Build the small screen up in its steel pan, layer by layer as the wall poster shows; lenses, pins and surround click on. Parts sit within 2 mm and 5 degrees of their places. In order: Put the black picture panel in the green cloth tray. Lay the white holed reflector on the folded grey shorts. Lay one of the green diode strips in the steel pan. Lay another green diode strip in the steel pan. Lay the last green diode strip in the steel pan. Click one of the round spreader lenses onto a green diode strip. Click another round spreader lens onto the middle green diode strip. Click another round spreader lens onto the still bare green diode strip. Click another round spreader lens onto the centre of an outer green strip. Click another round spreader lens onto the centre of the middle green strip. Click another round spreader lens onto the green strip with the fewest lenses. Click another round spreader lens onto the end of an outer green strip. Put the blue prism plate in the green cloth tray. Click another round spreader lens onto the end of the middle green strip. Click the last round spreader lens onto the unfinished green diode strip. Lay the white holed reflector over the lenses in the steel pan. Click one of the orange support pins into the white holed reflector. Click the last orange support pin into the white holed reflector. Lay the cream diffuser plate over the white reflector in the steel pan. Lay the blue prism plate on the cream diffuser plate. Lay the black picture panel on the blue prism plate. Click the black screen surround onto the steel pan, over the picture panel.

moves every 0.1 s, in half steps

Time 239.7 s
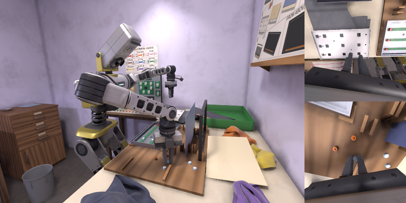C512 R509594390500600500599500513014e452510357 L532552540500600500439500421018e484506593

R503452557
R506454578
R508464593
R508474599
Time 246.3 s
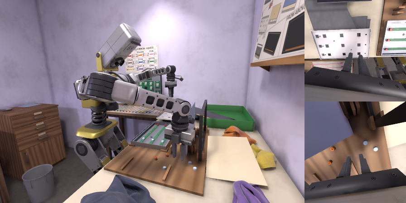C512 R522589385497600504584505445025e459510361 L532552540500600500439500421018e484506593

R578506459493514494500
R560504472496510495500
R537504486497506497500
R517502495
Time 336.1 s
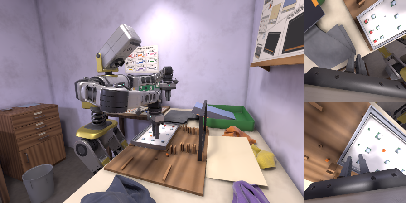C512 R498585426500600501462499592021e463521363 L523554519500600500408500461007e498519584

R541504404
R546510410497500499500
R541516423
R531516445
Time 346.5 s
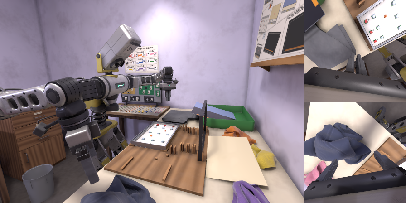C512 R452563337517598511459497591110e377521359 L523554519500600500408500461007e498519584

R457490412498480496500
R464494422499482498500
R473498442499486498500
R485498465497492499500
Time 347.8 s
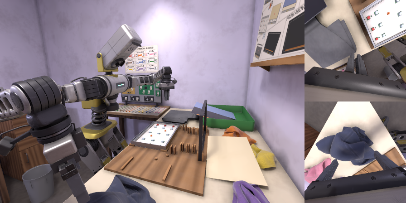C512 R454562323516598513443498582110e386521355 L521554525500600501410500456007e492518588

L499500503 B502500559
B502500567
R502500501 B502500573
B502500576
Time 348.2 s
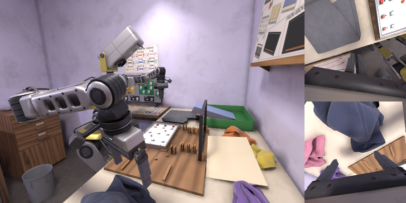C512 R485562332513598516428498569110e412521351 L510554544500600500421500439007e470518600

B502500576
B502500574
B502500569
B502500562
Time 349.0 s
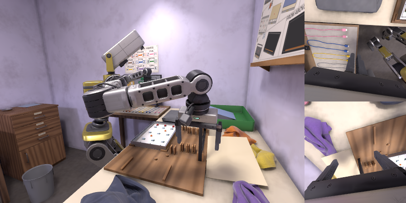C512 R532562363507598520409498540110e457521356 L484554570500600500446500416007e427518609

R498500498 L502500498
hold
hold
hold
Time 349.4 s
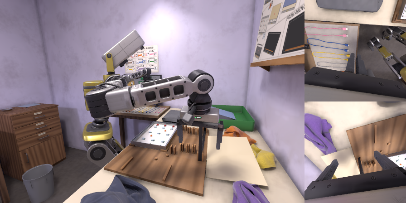C512 R533562363507598520408498540110e458521356 L484554571500600500447500415007e426518609

R502502500
R514506501
R532514504
R555526509
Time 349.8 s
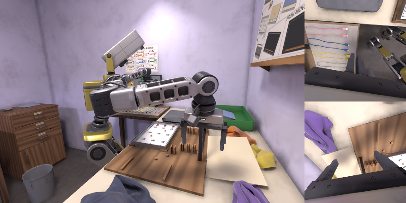C512 R537564364507598520408498540110e461520356 L484554571500600500447500415007e426518609

R575536511
R589542514500498500500
R595544513
R597546514
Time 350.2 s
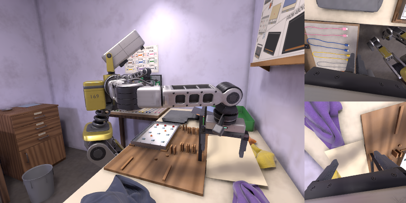C512 R556573367506598520408497539110e479518360 L484554571500600500447500415007e426518609

R595546513
R593542513
R585540511498498498500
R565530509
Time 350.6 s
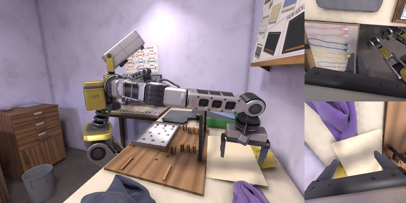C512 R575582370506598520408498538110e500519372 L484554571500600500447500415007e426518609

R544520507
R522510502
hold
hold
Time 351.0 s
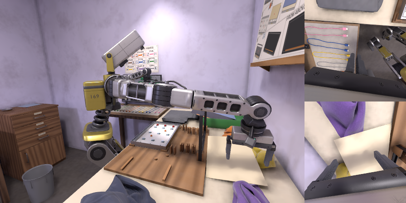C512 R579584370506598520408498538110e507521379 L484554571500600500447500415007e426518609

hold
hold
hold
R502506500
R504516499
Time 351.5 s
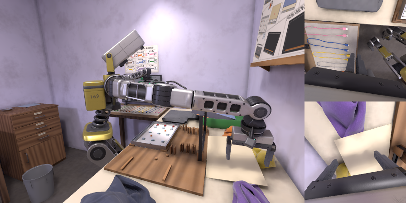C512 R579585370507598520408499538110e507521379 L484554571500600500447500415007e426518609

R504528499
R504536499
R504534499
R502530498
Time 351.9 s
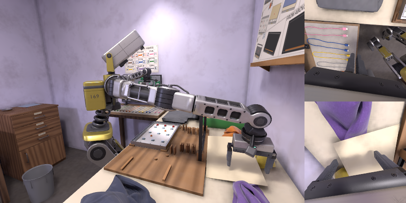C512 R580592370507598520408498538110e509525382 L484554571500600500447500415007e426518609

R502524500
R500520500
R502514502
R500510500
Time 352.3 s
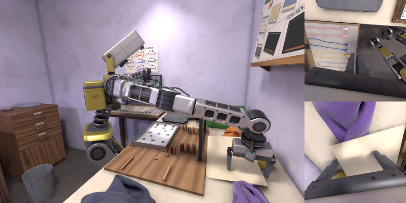C512 R580595370507598520408499538110e510527384 L484554571500600500447500415007e426518609

hold
R498502500
R496500501
hold
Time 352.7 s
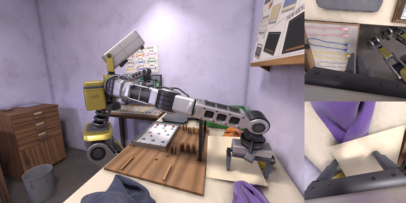C512 R580596370507598520408499538110e510527383 L484554571500600500447500415007e426518609

hold
R500500502
hold
hold
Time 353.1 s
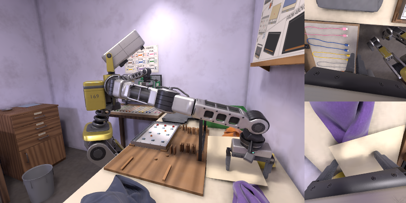C512 R580596370507598520408499538110e509527383 L484554571500600500447500415007e426518609

hold
R498500500
hold
R496500501
R493500503
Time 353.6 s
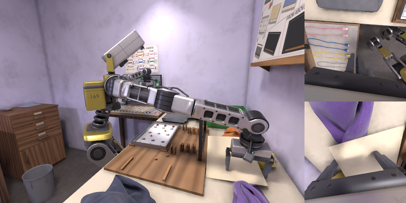C512 R579596370507598520408499538110e509527382 L484554571500600500447500415007e426518609

R491500504
R491500504
R489502504
R500500500
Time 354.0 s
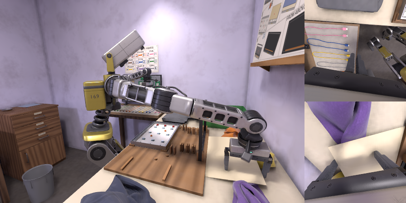C512 R578596371508598519408500539110e506526379 L484554570500600500447500415007e426518609

hold
hold
R498502500
hold
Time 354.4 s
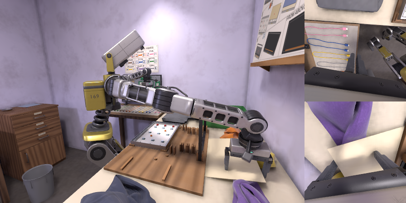C512 R578596371507598520408499538110e507526380 L484554571500600500447500415007e426518609

hold
hold
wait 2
R498500500
R496496501
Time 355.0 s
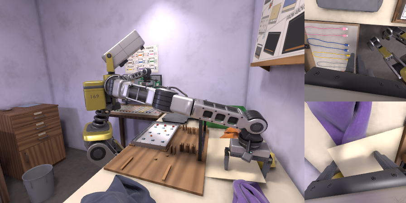C512 R578596371507598520408498538110e507526380 L484554571500600500447500415007e426518609

R496492501
R495486503500500502500
R493482503
R491478502
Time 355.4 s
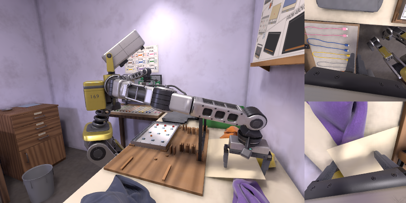C512 R577592371506598519408498539110e506524378 L484554571500600500447500415007e426518609

R491476504
R489472504
R487470505
R485468505
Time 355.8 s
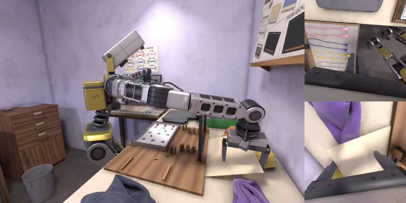C512 R576586372507598519408499538110e503522375 L484554571500600500447500415007e426518609

R484468507
R482468507
R482472507
R485480505
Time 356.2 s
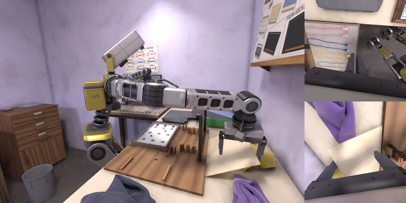C512 R573580373507598519408499539110e498519371 L484554571500600500447500415007e426518609

R489488504
R493494503
hold
hold
hold
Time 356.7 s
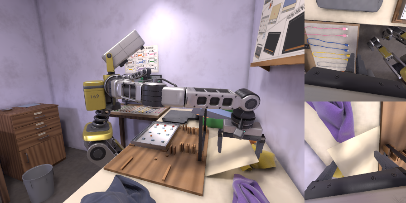C512 R572578373507598519408499538110e497519370 L484554571500600500447500415007e426518609

R493496503
R489490504
R482482507
R478476508502500502490
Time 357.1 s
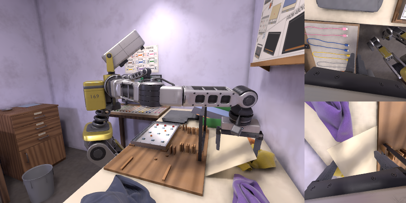C512 R571575374507598519408499539106e495518369 L484554571500600500447500415007e426518609

R476472509
R473472511502500502484
R473468511
R475466511500500500485
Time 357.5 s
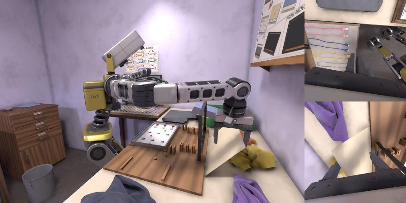C512 R565568376507598520408499539072e490517366 L484554571500600500447500415007e426519609

R475466511
R475468511500498502485
R473470511
R471476514502500500471
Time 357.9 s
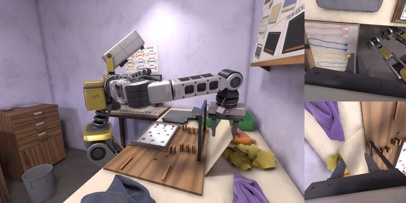C512 R560562378506598519408498538041e486517363 L484554571500600500447500415007e426518609

R468484516
R468492518500500500489
R468498518
R468502516
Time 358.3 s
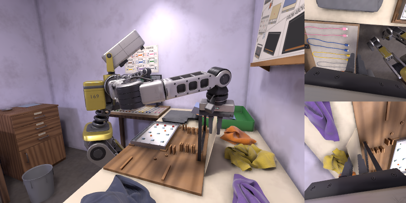C512 R553560382506598519408498538016e479517361 L484554571500600500447500415007e426518609

R471504514
R475502511
R482500509
R489500504
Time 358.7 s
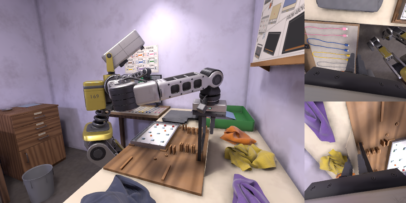C512 R548560384506598519408498538016e475517359 L484554571500600500447500415007e426518609

R495500503
hold
hold
R500500500500500500484
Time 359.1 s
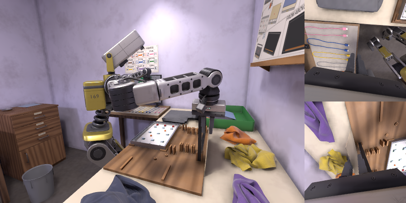C512 R548560384506598520408498538013e474517359 L484554571500600500447500415007e426518609

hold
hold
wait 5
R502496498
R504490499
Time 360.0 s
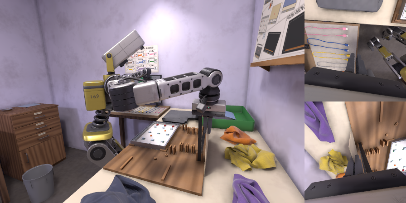C512 R548560384506598519408498538002e474517359 L484554571500600500447500415007e426518609

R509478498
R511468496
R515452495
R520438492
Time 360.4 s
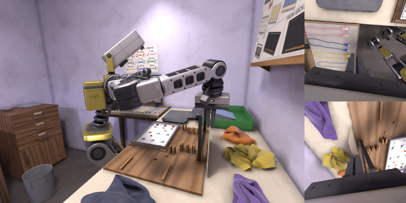C512 R551552383506598520408498538003e478517360 L484554571500600500447500415007e426518609

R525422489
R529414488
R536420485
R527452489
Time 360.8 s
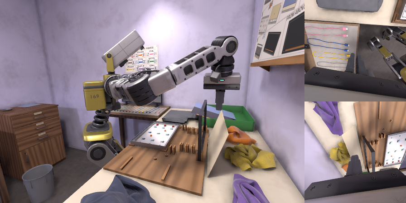C512 R557535380506598520408498538000e488514365 L484554571500600500447500415007e426518609

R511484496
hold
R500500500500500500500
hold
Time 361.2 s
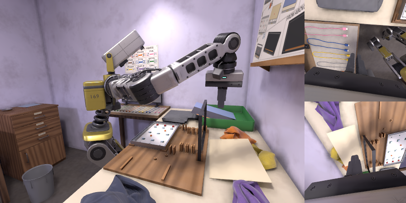C512 R558534380506598520408498538000e490513366 L484554571500600500447500415007e426518609

hold
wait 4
R505514497500500500540
R514530493500500500540
R525552487500500500540
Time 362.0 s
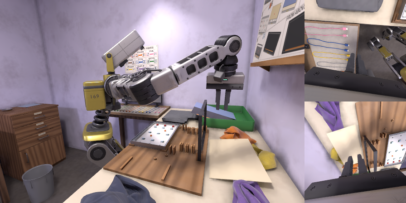C512 R559537380506598520408498538031e490513366 L484554571500600500447500415007e426518609

R536568485500500498540
R540582482498500498540
R541586480498500498540
R543588480
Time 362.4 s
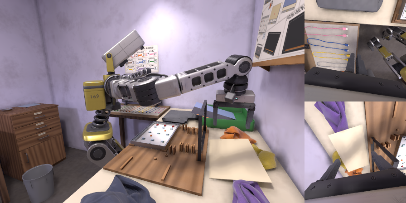C512 R567554376507598519408499538109e493516367 L484554571500600500447500415007e426518609

R543588480
R545588481
R543586480498500498500
R540584482
